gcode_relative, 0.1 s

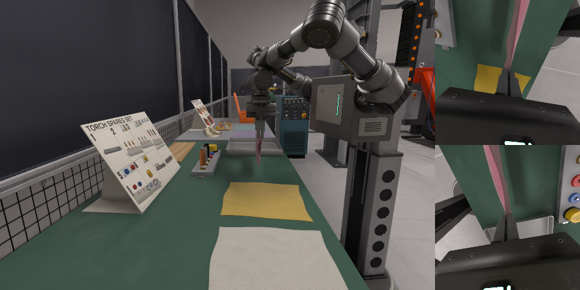R 450 -43 171, 0 0 -100, 98 -22 0, 2. L 489 150 171, 0 0 -100, -98 21 0, 2. Base. Camera 731 1042 349, -8 -97 -23, -100 9 -3

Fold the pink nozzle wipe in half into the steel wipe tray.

T1 G91 G1 X0.5 Y-0.1 Z5.2 A0.0 B0.0 C0.0 S0.0
T2 G91 G1 X0.1 Y0.1 Z4.3 A0.0 B0.0 C0.0 S0.0
